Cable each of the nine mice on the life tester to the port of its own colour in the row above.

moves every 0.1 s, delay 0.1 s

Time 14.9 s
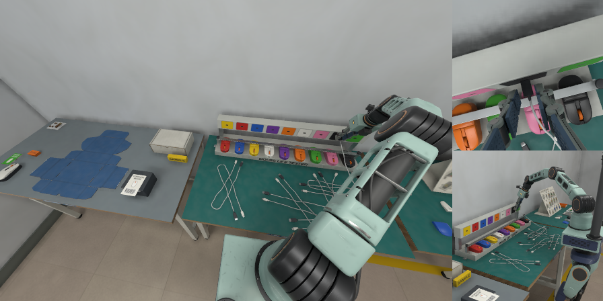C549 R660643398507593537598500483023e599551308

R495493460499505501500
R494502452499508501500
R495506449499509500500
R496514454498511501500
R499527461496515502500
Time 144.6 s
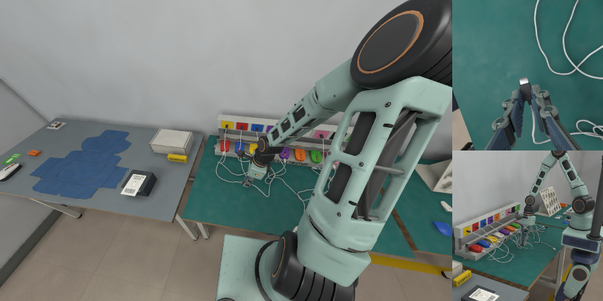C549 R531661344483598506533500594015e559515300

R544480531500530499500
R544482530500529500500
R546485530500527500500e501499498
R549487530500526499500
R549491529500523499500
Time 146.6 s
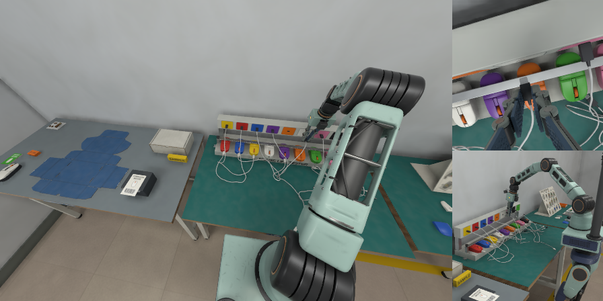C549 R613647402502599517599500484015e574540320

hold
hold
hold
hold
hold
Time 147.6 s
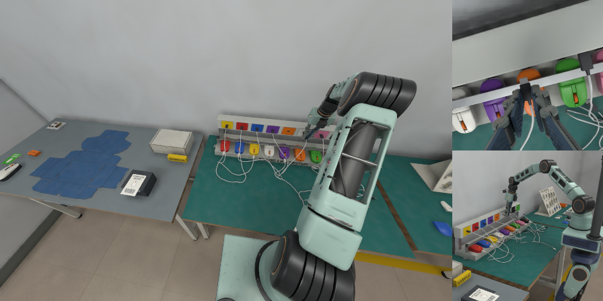C549 R615647405503599517599500484015e575543322

R502500508
R502500508501500500500
R501500508
R501501510502500500500
R502501513
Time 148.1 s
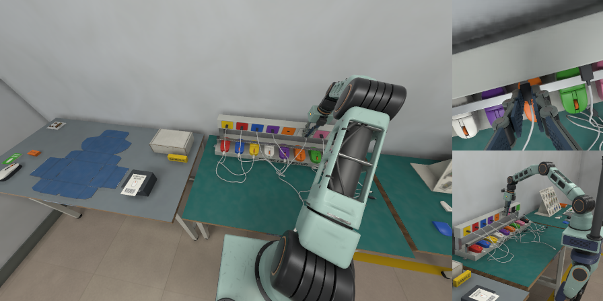C549 R616646408502599517599500484015e576546324

R503501515503501499500
R503501516
hold
hold
R502501509502500499500
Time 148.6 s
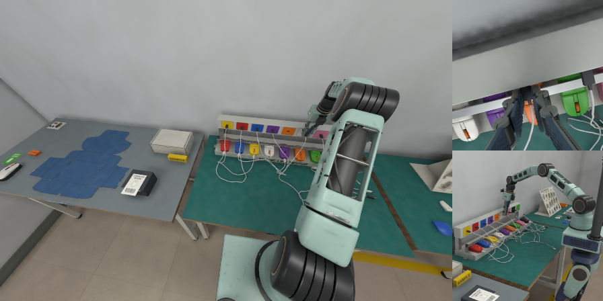C549 R616646410502598517599500484015e576548326

R501501505
R501501501501500499500
R500501498500500500500
hold
hold
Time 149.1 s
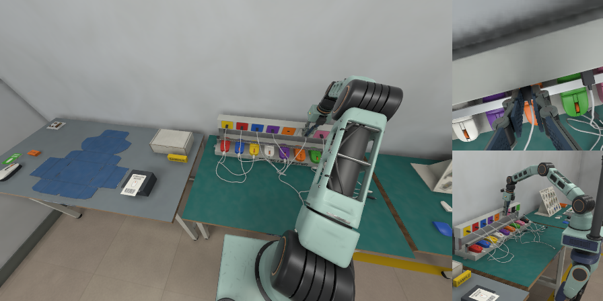C549 R616646409503598518599500484015e575546324

hold
hold
hold
hold
hold
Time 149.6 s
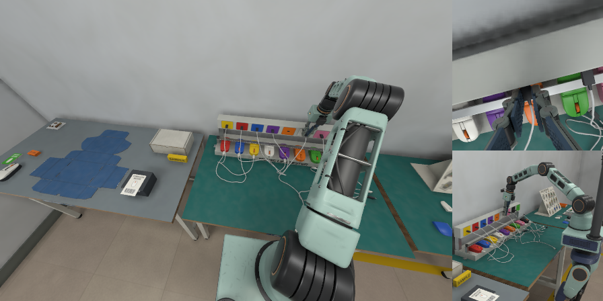C549 R616646409503598518599500484015e575546324

hold
hold
hold
hold
hold
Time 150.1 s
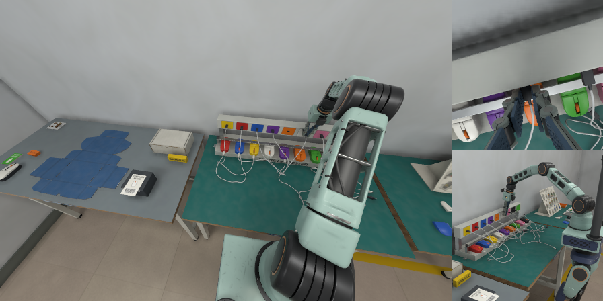C549 R616646409503598518599500484015e575546324

hold
hold
hold
hold
hold
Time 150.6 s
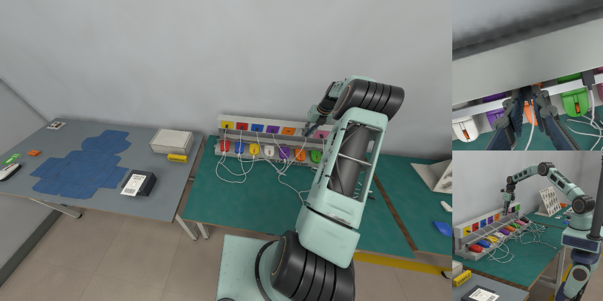C549 R616646409503598518599500484015e575546324

hold
hold
hold
hold
hold
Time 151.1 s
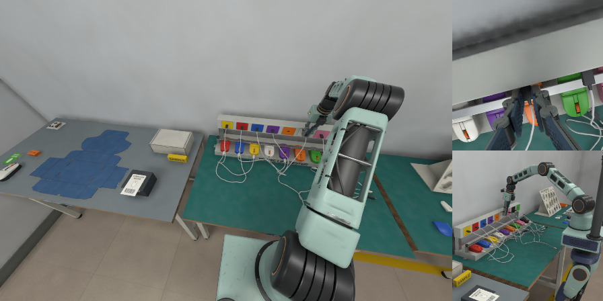C549 R616646409503598518599500484015e575546324

hold
R500501498499500500511
hold
hold
hold
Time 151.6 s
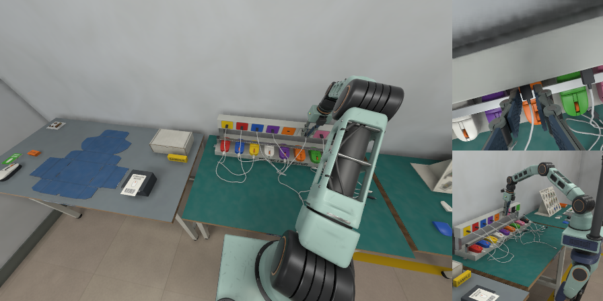C549 R616647409503598517599500484026e575547324

R500498500
R499492498
R499486495500502500497
R498482488500507500500
R496483480500513500500
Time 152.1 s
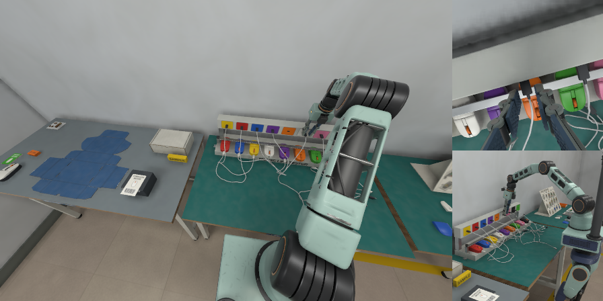C549 R615642406504598517598500479023e574542322

R494490472500523500500
R493498466499530500500
R492502462499534500500
R492502461499534500500
R492502462499534500500
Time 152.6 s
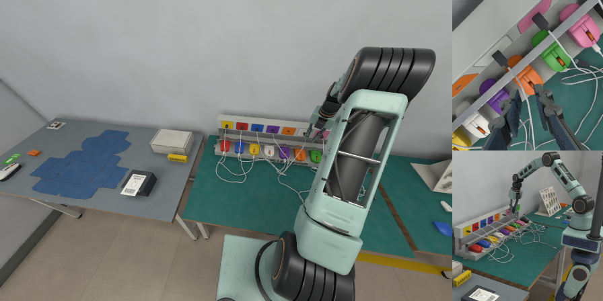C549 R611639388512598514573500432023e562527315

R492504462499534500500
R491506462499534501500
R492507462499534501500
R492509461499534500500
R491511461499534500500
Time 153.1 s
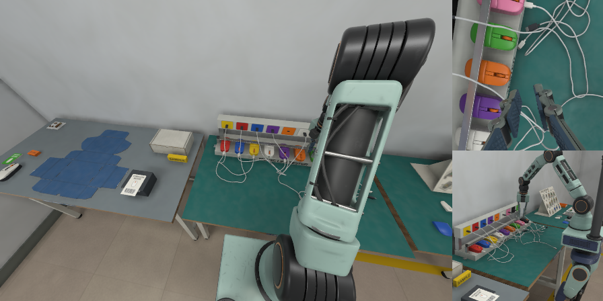C549 R607643367517598504517501401023e550520311

R490514462499534500500
R490515463499533500500
R489516462499533500500
R490515462499534500500
R490516462499534500500
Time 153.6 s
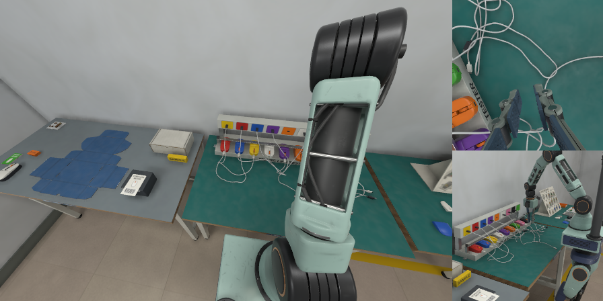C549 R601651346516598493455501411023e543520311

R489516462499534501500
R488517462499534501500
R488516462499534500500
R488516463499534500500
R488516464500533500500
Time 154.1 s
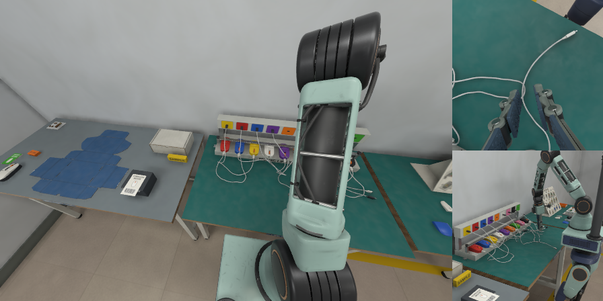C549 R595660326508599485410500456023e540522314

R489516462499534500500
R489515464499533500500
R488516464500534500500
R488517466500533500500
R489518469500532501500
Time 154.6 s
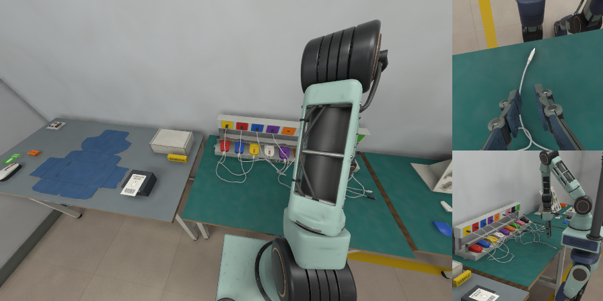C549 R588669306497599483402500518023e546524316

R491520474499531501500
R493521481499529500500
R494521487500525500500
R496516491500518500500
R499510496500511500500
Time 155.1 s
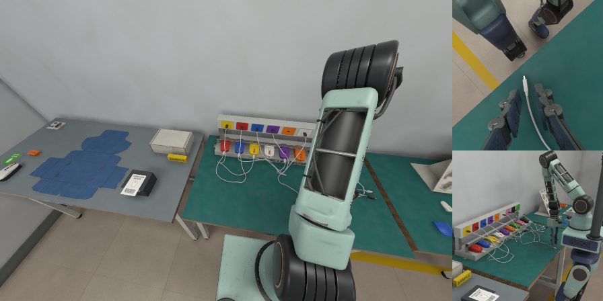C549 R585679296489598487422500563023e559530319

R499505499500505500500
hold
hold
R500500499500500500486
R501501496
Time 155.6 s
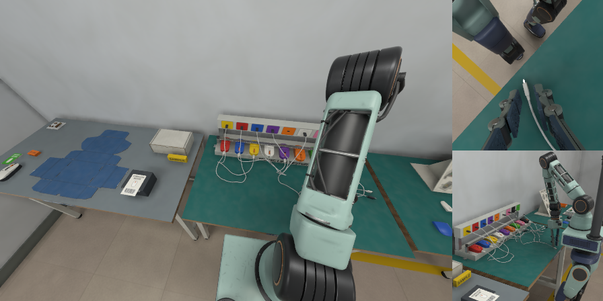C549 R585681295488598487425500567022e561531319

R501503491500501500500
R501505489500502500500
R500507489
R499508493500501500500
R498507499
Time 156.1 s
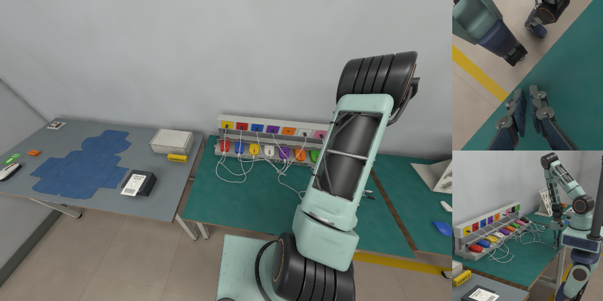C549 R585684291488598487427500568008e567533318

R496503504
R494503506
R494504506
R495505506
R495506506
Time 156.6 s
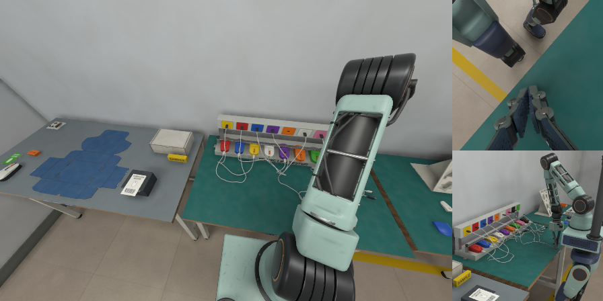C549 R583684293488599487427500569007e566533319

R495508505
R498508503
hold
hold
R501504500
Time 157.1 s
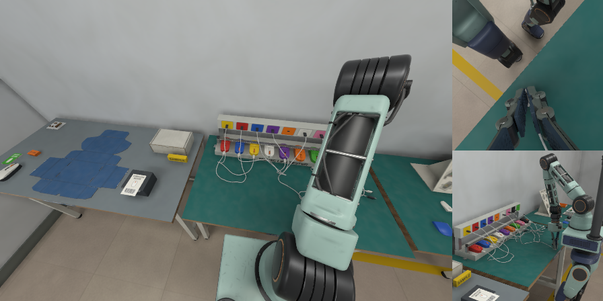C549 R581685294488599488427500568007e566534320

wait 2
R501501500
R501498501500500500515
R504498506
R507499511
R506502508
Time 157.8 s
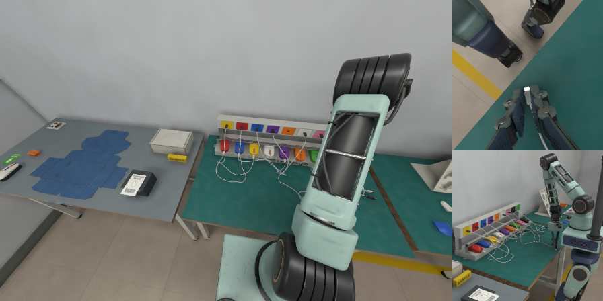C549 R582685296488599488427499569022e564534320

R502505503499500500487
hold
R500502501
R500504500
R500507500
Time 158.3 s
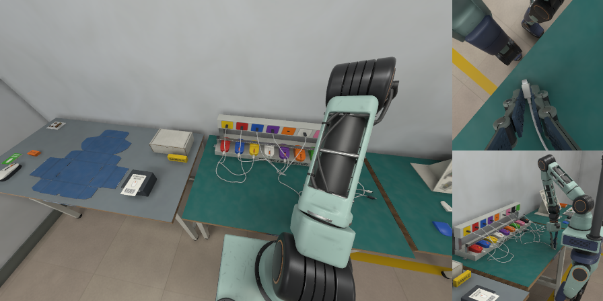C549 R583686297488598487427500569012e564536322

R501506500
hold
R501505500
R501504500500500500494
R501504500500500500494
R501504500500500500494
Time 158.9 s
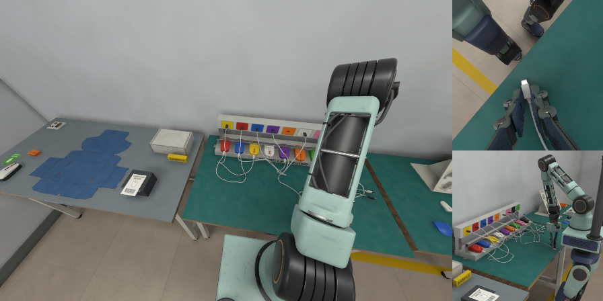C549 R583687297488598487427500569012e564536322

hold
hold
hold
R501497500
R500489501500499500500
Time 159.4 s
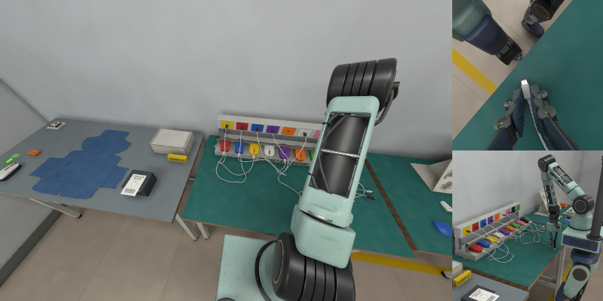C549 R583686297488598487427500568011e564535322

R498476502500496500500
R496469504500490500500
R492476509500480500500
R489487514500471500500
R488493516499467500500
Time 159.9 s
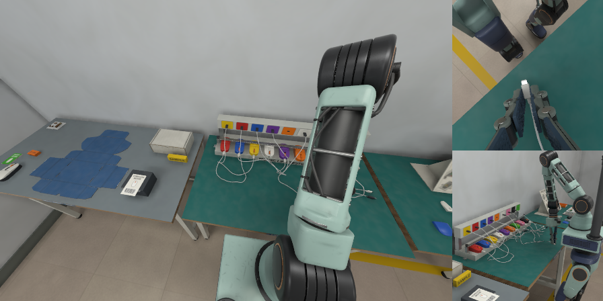C549 R581675300491599486414500551011e549526317

R487494516500466500500
R487495516500467500500
R488494517500467500500
R488494518500466501500
R487495517501467501500
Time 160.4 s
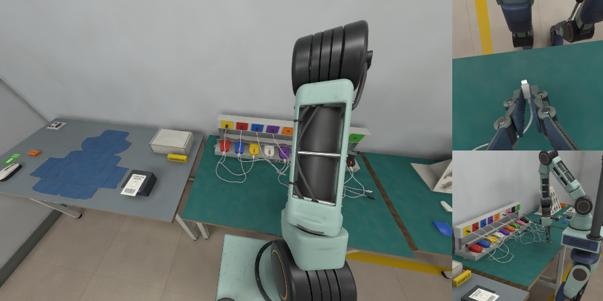C549 R574671309502598482401500489011e536522314

R488495518501467500500
R487494518500466500500
R487494519500467500500
R487494519500466500500
R487495519501466500500
